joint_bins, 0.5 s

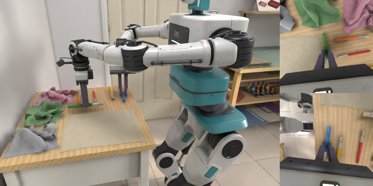R joints 77 55 -88 128 -101 88 -11, 345 -200 816, 0 0 -100, 100 -10 0, 15. L joints 85 -12 -88 43 84 -88 56, 535 -78 837, 0 0 -100, 1 -100 0, 14. Torso joints 309. Base. Camera 471 790 1270, -19 -89 -41, -98 21 0

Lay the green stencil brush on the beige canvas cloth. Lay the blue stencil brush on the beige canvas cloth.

128 128 128 128 128 128 128 20 133 136 132 141 129 121 111 18 128 128 128 128
